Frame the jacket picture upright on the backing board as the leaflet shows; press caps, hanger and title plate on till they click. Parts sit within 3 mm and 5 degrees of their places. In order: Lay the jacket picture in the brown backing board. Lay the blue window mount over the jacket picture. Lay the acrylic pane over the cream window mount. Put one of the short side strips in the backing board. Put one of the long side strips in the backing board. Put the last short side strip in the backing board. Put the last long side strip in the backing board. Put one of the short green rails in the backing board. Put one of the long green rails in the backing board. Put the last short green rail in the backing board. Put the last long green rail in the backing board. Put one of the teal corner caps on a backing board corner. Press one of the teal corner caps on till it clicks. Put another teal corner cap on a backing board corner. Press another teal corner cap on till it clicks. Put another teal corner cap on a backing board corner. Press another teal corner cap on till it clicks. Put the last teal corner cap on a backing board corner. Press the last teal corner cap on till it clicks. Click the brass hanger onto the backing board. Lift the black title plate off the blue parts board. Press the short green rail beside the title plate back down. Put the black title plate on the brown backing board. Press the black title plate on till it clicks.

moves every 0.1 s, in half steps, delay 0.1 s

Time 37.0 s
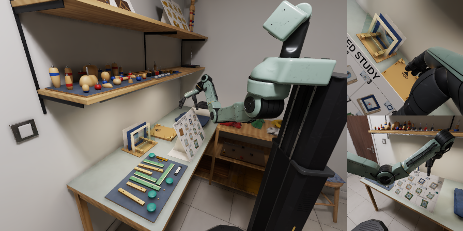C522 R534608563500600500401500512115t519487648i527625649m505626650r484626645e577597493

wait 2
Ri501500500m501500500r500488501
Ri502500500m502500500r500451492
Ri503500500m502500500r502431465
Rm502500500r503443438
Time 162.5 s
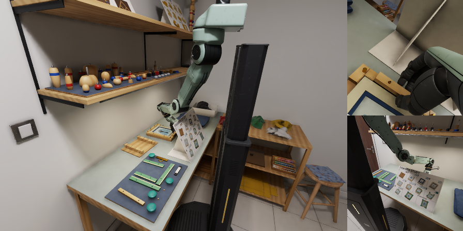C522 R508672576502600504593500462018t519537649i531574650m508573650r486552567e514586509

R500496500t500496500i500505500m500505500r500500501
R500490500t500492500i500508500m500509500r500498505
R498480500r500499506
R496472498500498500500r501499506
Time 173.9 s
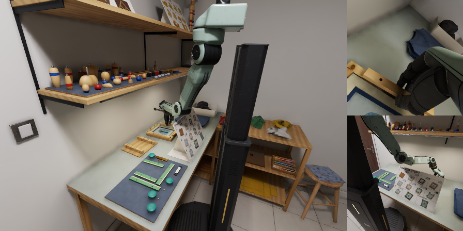C522 R490667610500600500541500591014t519537649i531570651m508571650r487552567e517589505

R502502502502500502500
R504504504504502504500
R504506504504504504500
R502506504504504504500
R500506504
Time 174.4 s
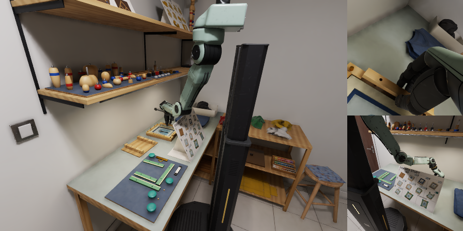C522 R490668611498600502543499590014t519537649i531570651m508571650r487552567e518589505

R500506500
R500506500
R500510500
R500510500
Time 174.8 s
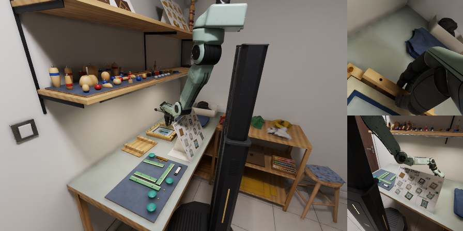C522 R490669611497600503543499590014t519537649i531570651m507571650r487552567e518589505

R500508500
hold
hold
R500500500
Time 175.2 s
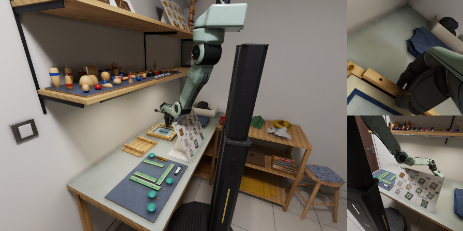C522 R490671611497600503543499590014t519537649i531570651m507571650r487552567e517589506

hold
R500502500t500505499i500497499m500499500
R500504500t500501500i500499500m500499500
Rt500499500i500501500m500501500
hold
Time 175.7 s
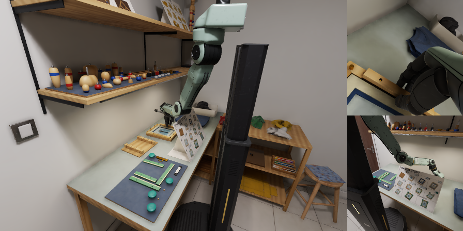C522 R490672611497600503544499590016t519536649i531570651m508571650r487552567e517589506

Rt500499500i500501500m500501500
Ri500502500m500502500
R500498500t500496500i500505500m500505500
R500494500t500493499i500510499m500508499r500498505
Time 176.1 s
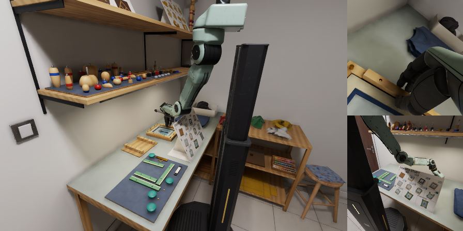C522 R490672611497600503543499590018t519535649i531572651m508573650r487552567e517589506

R500486498i500509499m500508499r500496508
R500478498t501498500r500497509
R496468494t501501500r500499507
R488454488500502498500
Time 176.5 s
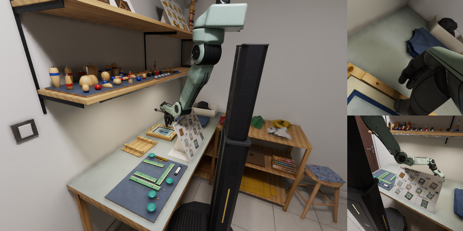C522 R490669611497600503544499590034t519528649i531582650m508582649r487548575e518590505

R477450473498508498500t500501500r500500502
R464452455498512498500r500500501
R450456436498514498500r500500501
R441458422496516498500m501500501
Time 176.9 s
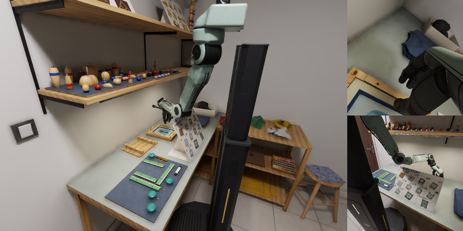C522 R485658605498600503548498588033t520530649i531582650m508582649r487548579e517592500

R435462414496518498500
R435464408496518498500
R439468402494516498500
R446470398494512498500
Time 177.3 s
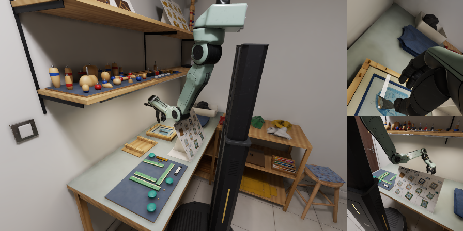C522 R472650586500600502559499581033t520530649i531582650m509582650r487549579e513594491

R454478392496510498500
R464488387
R474498383
R486508381498496500500
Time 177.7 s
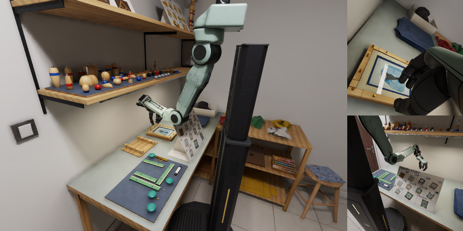C522 R462644563501600501565499576033t520530649i531582650m509582650r487549579e512596482

R494518382498492500500
R502524382498490500500
R506528382498488502500
R510532384498486502500
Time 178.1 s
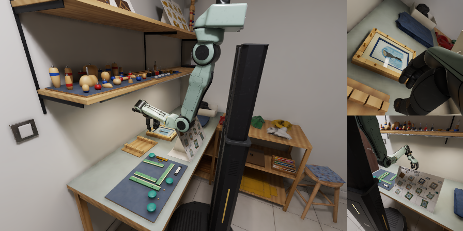C522 R461647536501600501561499580033t520530649i531582650m509582650r487549579e521601469

R514532384498486500500
R516534385498486500500
R516534388498486502500
R516532392498486502500
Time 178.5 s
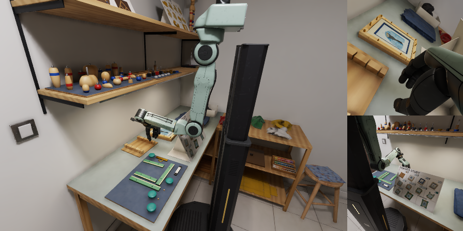C522 R464654511500600502552499586033t520530649i531582650m509582650r487549579e535603460

R516530398496486500500
R515528408496488500500
R513528420496490500500
R510528430496492500500
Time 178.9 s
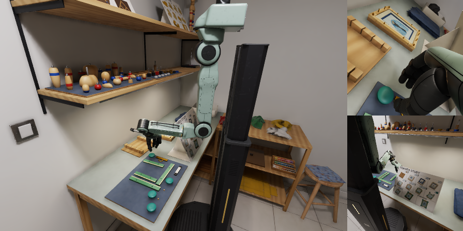C522 R467660489499600502543499590033t520530649i531582650m509582650r487549579e545603459

R510530444496494498500
R507532458498494498500
R505530472498496500500
R502526486
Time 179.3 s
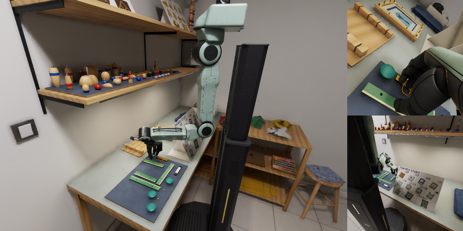C522 R469667476500600501538499593033t520530649i531582650m509582650r487549579e546603460

R500518494
R500508498
hold
hold
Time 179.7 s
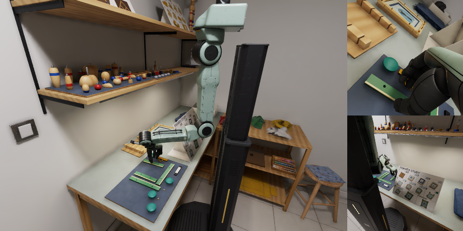C522 R470671474500600501537500593033t520530649i531582650m509582650r487549579e546603460

R500514500
R498528500498500498500
R498528500
R500524500
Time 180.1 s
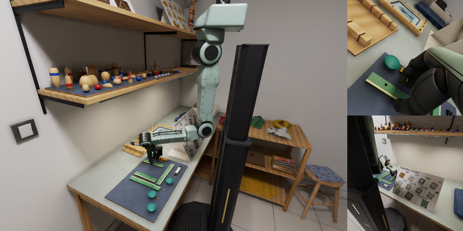C522 R470674474500600500537500593033t520530649i531582650m509582650r487549579e545603460

R500518500
R500510500
hold
R500502500
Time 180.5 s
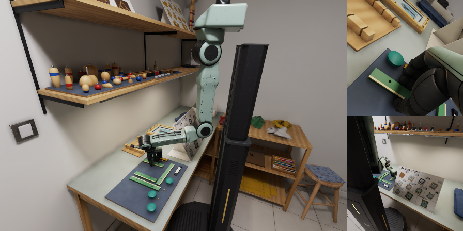C522 R470678474501600500537500593033t519530649i531582650m509582650r487549579e545603460

hold
Rm499500499
Rt500502500i500498500m500497499
R500504500t500505500i500495500m500495500
R500506500
Rt500506500i500495500m500496500
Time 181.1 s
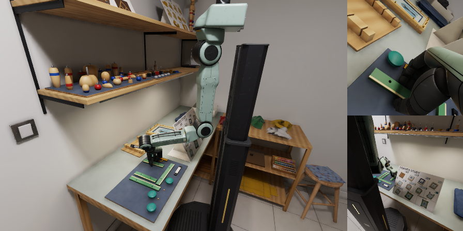C522 R470678474500600500537500593030t519531649i531580650m508579650r487549579e545603460

Rt500506500i500495500m500495500
Rt501507500i500495500m500495500
Rt501503499i500497500m500498500
Rt501507498i499498499m500499499
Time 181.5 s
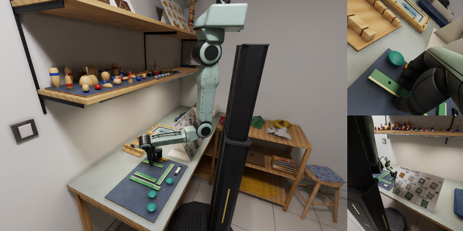C522 R469678474500600499537501593023t519532650i531575650m508574650r487549579e545603460

Rt501512497i499497499m500497498r500500497
Rt502516496i499496498m499496498r500500496
hold
Ri499495498m500495498r500500497
Ri499494499m500495498r500500497
